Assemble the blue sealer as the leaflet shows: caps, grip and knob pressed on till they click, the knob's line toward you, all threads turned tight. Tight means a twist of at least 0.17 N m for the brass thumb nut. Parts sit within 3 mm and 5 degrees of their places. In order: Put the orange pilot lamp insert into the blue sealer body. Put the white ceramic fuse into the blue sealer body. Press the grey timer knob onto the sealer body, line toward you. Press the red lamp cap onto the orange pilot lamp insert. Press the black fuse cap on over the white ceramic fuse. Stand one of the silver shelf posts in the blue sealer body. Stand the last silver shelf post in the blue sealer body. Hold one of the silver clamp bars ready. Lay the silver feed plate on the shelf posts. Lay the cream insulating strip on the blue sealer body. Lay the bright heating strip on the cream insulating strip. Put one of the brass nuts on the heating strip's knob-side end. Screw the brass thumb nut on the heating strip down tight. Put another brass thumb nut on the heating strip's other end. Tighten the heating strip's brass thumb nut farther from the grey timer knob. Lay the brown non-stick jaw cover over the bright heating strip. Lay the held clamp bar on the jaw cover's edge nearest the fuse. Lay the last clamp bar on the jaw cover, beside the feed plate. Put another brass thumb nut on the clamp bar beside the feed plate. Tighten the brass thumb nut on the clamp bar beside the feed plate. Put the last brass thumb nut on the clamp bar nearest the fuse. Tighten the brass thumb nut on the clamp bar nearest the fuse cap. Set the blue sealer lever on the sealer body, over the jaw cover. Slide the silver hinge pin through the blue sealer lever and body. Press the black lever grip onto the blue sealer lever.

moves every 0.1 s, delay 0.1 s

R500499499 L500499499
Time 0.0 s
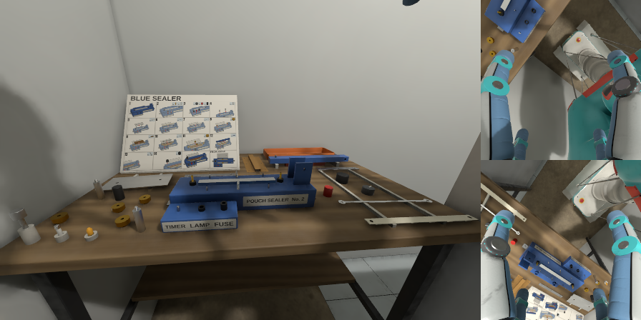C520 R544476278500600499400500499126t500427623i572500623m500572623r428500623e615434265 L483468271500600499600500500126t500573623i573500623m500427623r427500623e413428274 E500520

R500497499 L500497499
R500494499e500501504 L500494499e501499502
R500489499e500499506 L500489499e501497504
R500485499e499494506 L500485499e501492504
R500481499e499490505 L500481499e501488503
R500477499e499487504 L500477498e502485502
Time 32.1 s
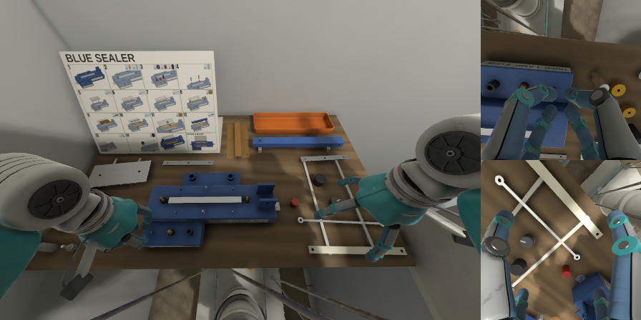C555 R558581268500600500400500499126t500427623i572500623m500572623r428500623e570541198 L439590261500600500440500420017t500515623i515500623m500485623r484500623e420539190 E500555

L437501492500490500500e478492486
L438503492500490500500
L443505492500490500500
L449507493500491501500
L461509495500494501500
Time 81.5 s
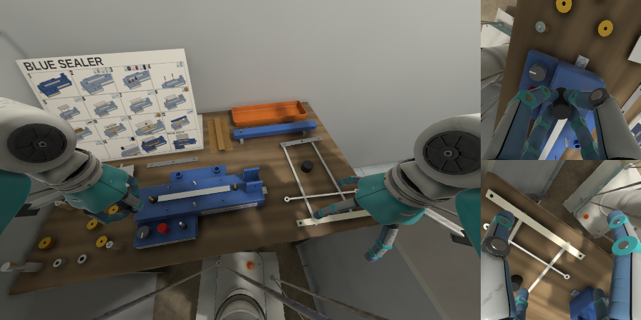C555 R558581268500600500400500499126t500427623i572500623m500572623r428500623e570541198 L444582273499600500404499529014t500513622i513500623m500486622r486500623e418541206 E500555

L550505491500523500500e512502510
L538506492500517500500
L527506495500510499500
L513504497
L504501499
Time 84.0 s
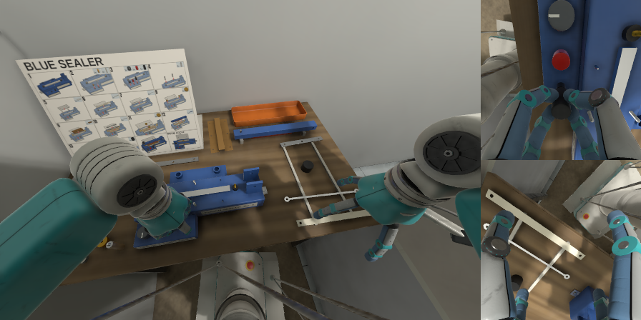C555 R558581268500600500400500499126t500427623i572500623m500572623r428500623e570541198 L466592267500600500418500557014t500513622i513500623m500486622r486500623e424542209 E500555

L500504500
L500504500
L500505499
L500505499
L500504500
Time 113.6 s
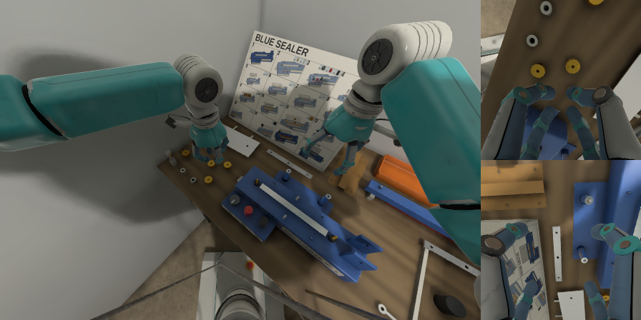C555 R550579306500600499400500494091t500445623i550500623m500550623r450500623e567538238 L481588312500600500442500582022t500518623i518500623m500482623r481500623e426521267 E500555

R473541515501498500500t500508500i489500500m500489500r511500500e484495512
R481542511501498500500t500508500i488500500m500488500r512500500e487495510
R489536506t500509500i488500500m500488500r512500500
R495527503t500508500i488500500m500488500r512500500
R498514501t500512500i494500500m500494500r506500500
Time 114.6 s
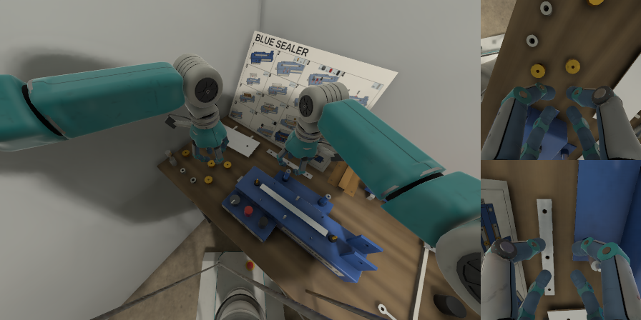C555 R540600312500600500400500491039t500470622i523500622m500523622r477500622e562536244 L481588312500600500442500582022t500518623i518500623m500482623r481500623e426521267 E500555

R500498499t500513496i487500494m500487494r513500494
Rt500500501i505500501m500505501r495500501
R500498499
hold
hold
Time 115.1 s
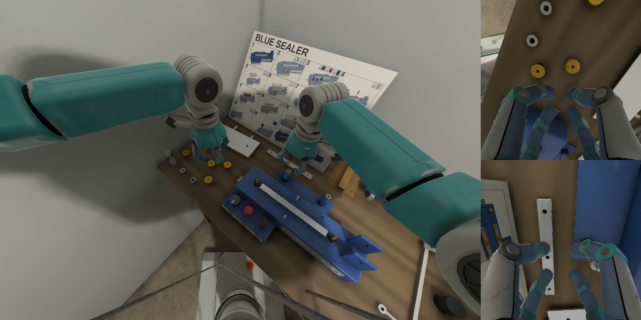C555 R540600312500600500400500491039t500473623i525500622m500525622r475500622e562536244 L481588312500600500442500582022t500518623i518500623m500482623r481500623e426521267 E500555

hold
R500501505
R500504512
R500507517
R501510516499500500500
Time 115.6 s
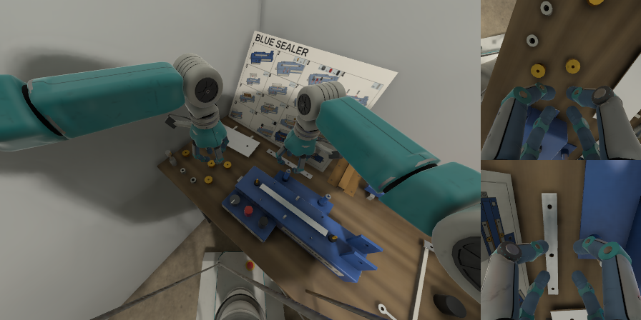C555 R540602315500600500400500491043t500472623i528500623m500528623r472500623e561535247 L481588312500600500442500582022t500518623i518500623m500482623r481500623e426521267 E500555

R501512509
R500511503
R500507499
hold
R500499499
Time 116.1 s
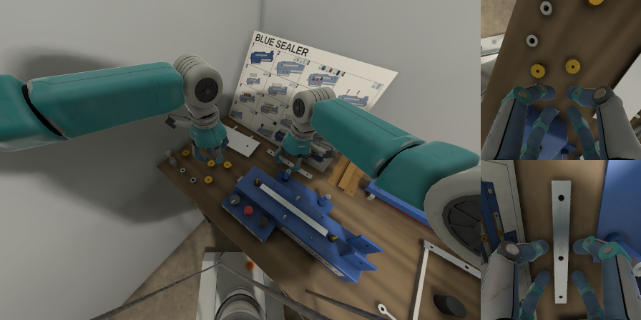C555 R540607319500600499400500491043t500472623i528500623m500528623r472500623e561531254 L481588312500600500442500582022t500518623i518500623m500482623r481500623e426521267 E500555

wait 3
R500499500
R500501500501500501500
R500502500
R500503499
R500502500
R500502500
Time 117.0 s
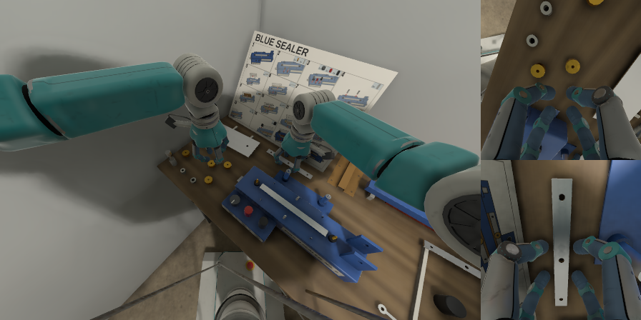C555 R540609319499600500400499491043t500472623i528500623m500528623r472500623e561531254 L481588312500600500442500582022t500518623i518500623m500482623r481500623e426521267 E500555

R500503499
R500499500
R500499499
hold
hold
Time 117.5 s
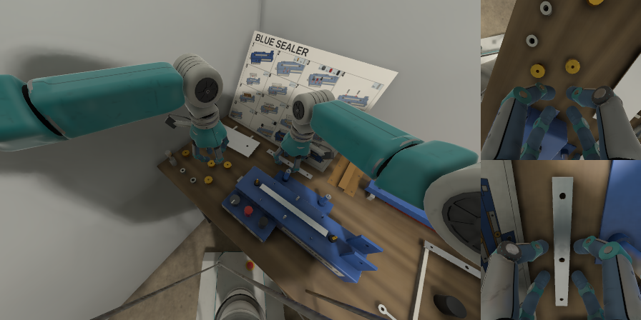C555 R540609319499600500400499491043t500472623i529500623m500528623r472500623e561530254 L481588312500600499442500582022t500518623i518500623m500482623r481500623e426521267 E500555

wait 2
Rt500501499i499500500r501500500
Rt500506500i495500500m500495500r505500500
R501500499500500499500t500505500
R501501499t500505500r505500500
Rt500505500i496500500m500496500r505500500
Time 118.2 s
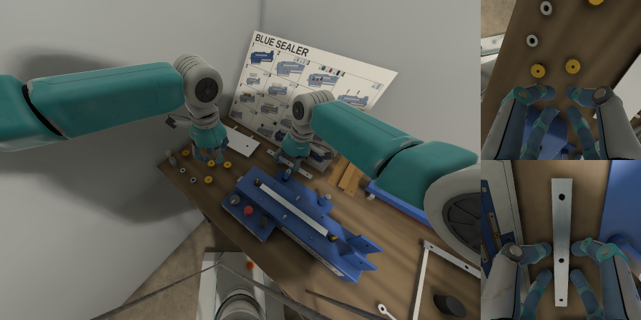C555 R540609319500600500400500491034t500477623i524500623m500525623r476500623e561530254 L481588312500600500442500582022t500518623i518500623m500482623r481500623e426521267 E500555

Rt500505500i496500500m500496500r505500500
Rt500505500i496500500m500496500r505500500
Rt500505500i496500500m500496500r505500500
Rt500505500i496500500m500496500r505500500
Rt500499500i501500500m500501500r505500500
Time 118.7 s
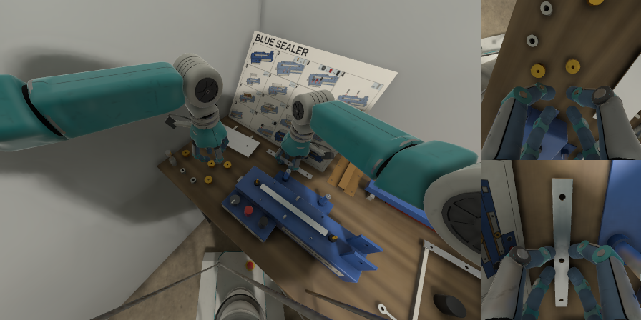C555 R540609319500600500400500491024t500483624i520500623m500521623r482500623e561530255 L481588312500600500442500582022t500518623i518500623m500482623r481500623e426521267 E500555

Rt500501500i499500500m500499500r501500500
Rt500505497i493500497m500493497r506500497
R501502498t500508497i490500497m500491497r507500497
Rt500506497
Rt500505498i491500497m500491497r508500496
Rt500506497i490500495m500490496r510500495
R501496498i488500495m500489495r511500495 L500491500
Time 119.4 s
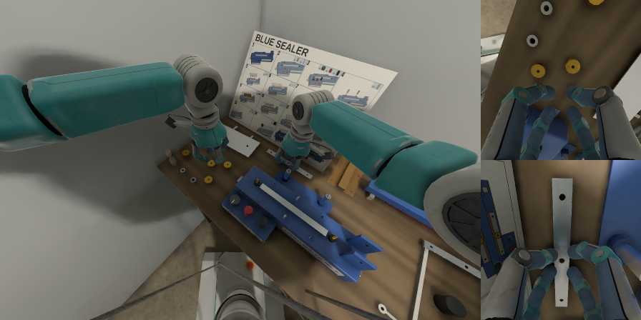C555 R540609319500600500400500491020t500486622i520500623m500520623r484500623e561530255 L481588312500600500442500582022t500518623i518500623m500482623r481500623e426521267 E500555

R501488498t500507496i487500494m500487494r512500494 L500480500
R503475496t500508496i486500494m500486494r513500493 L500474500
R507465490 L500473499
R514463479 L500480499
R522464470
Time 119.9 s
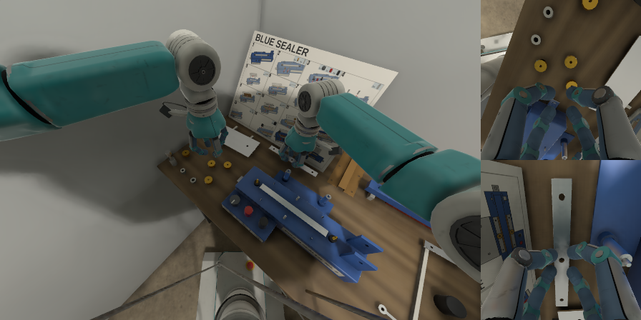C555 R542598316500600500400500491020t500486622i519500623m500519623r484500623e564535245 L481578312500600500443500582022t500518623i518500623m500482623r481500623e423519269 E500555

R528469463
R532474458
R534480455
R536484454e518507455 L500498499
R534488456
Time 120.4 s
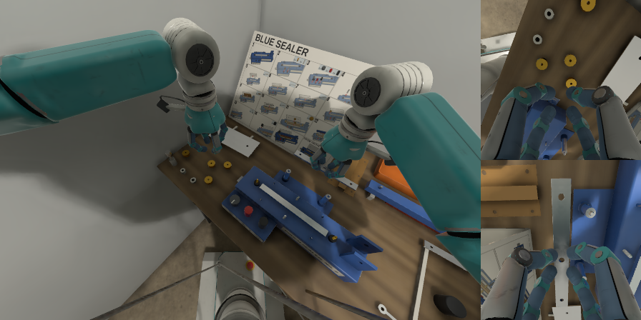C555 R557585298500600500400500491019t500486622i518500623m500519623r484500623e573541228 L481577312500600500443500582022t500518623i518500623m500482623r481500623e423519269 E500555

R531491460
R525493468
R519494476
R511496485
R505498494
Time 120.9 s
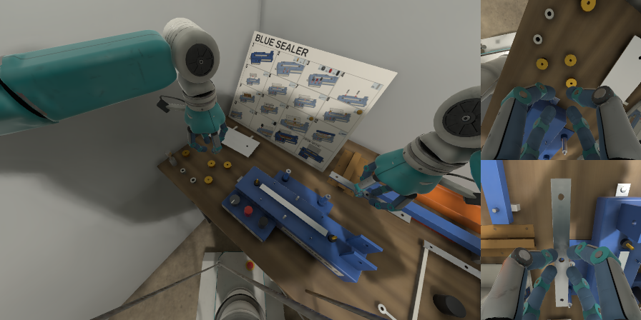C555 R573581278500600500400500492019t500486622i518500623m500519623r484500623e581542207 L481577312500600500443500582022t500518623i518500623m500482623r481500623e423519269 E500555

hold
R500498500
hold
L500499499 B500500497
B498500488
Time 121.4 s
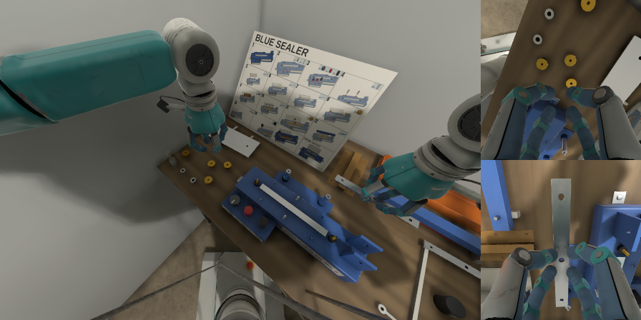C555 R573580277500600500400500492019t500486622i518500623m500519623r484500623e582542207 L481577312500600500443500582022t500518623i518500623m500482623r481500623e423519269 E500555

B496500475
R500499497 L501498498 B495500463
R501499497 B493499452
L501499500 B492498443
B491497434
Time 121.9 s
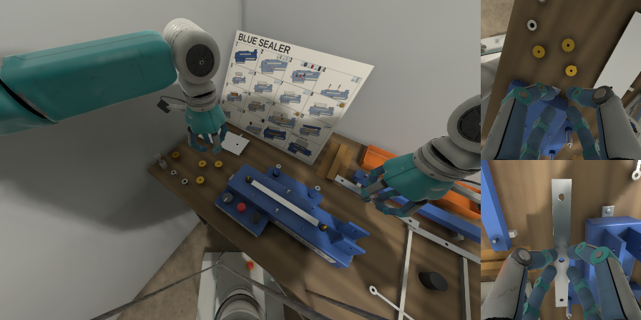C555 R573580277500600500400500492020t500486622i519500623m500519623r484500623e582542207 L481577312500600500443500582022t500518623i518500623m500482623r481500623e423519270 E500555

B490496425
R500498499 B489494419
B489492414
L501499500 B489491410
B489490409
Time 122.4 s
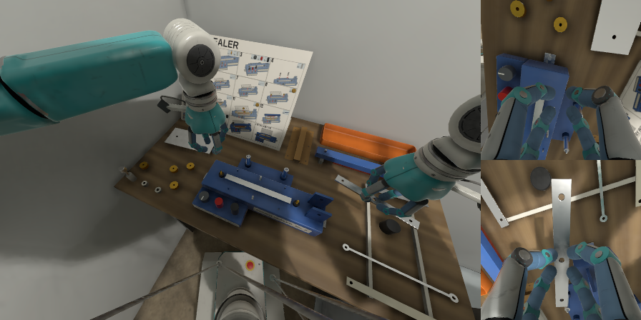C555 R574580277500600500400500492020t500486622i519500623m500519623r484500623e582542205 L482577312500600500443500582022t500518623i518500623m500482623r481500623e425519271 E500555

R500499500 B488488413
B488486420
B488483427
B489482435
B490480444
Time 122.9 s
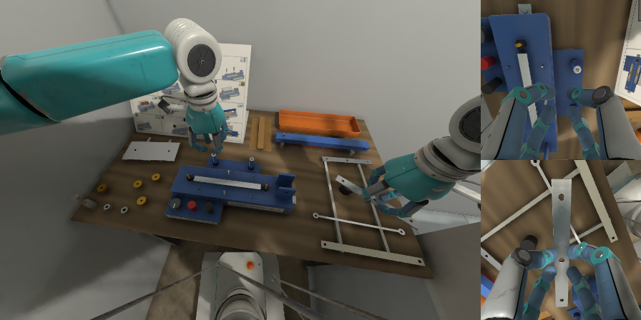C555 R574580277500600500400500492020t500486622i519500623m500519623r484500623e582542205 L482577312500600500443500582022t500518623i518500623m500482623r481500623e425519271 E500555

B492478458
L499499500 B494477472
L499499500
R500499501 B496475493
R499498500 B497475494
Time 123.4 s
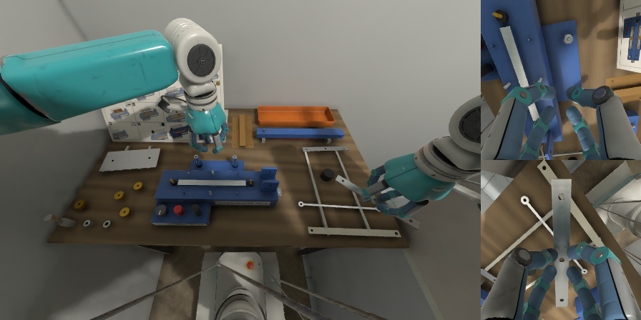C555 R574581277500600500400500492020t500486622i519500623m500519623r484500623e582542207 L482577312500600500443500582022t500518623i518500623m500482623r481500623e424519269 E500555

B497475491
B498475491
B498475488
B498474488
B498474486
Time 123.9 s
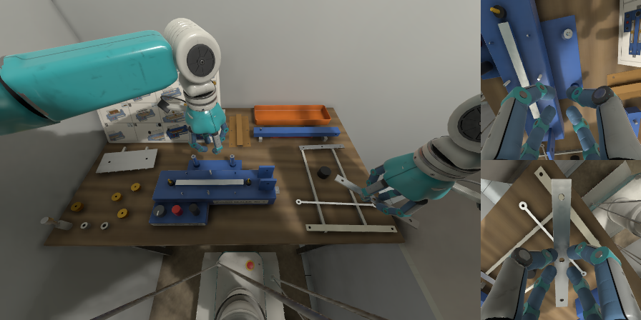C555 R573580277500600500400500492020t500486622i519500623m500519623r484500623e582542207 L482577312500600500443500582022t500518623i518500623m500482623r481500623e424519269 E500555

B498474483
B498473482
B498473480
B498472479
B498472477
